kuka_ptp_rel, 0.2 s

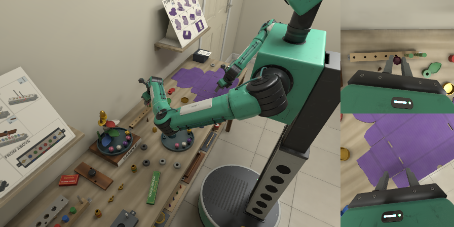R joints 54 71 -106 130 18 -69 -71, 384 -356 80, 38 -18 -91, -43 -90 0, 50. L joints 57 14 -74 68 41 -65 -137, 735 35 95, 41 -9 -91, -21 -98 0, 23. Torso joints 783. Base. Camera 73 889 975, 37 -64 -67, -87 -50 0

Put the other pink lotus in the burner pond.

R: PTP_REL {A1 0.00, A2 0.02, A3 0.00, A4 -0.04, A5 0.01, A6 0.07, A7 -0.02}
L: PTP_REL {A1 -0.51, A2 4.21, A3 0.06, A4 11.06, A5 -0.99, A6 -5.35, A7 4.67}
L: GRIP(21.0)
